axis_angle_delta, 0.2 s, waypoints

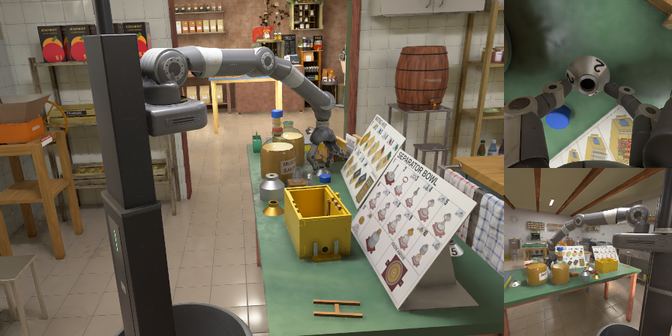R 797 55 43, 0 0 -100, 100 -4 0, 50, tips 0 -37 175, 30 124 157, 0 36 178, -30 124 157. Base. Camera -428 -1214 629, 52 79 -32, 82 -56 -4

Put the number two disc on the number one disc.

position: 0.1 0.0 -0.6; rotation: 0.18 -0.98 0.04 0.2; gripper: 5.0; thumb: 0.0 -0.1 0.0; index: 0.0 0.0 0.0; middle: 0.0 -0.1 0.0; ring: 0.0 -0.1 0.0
base: 0.0 0.0 0.0
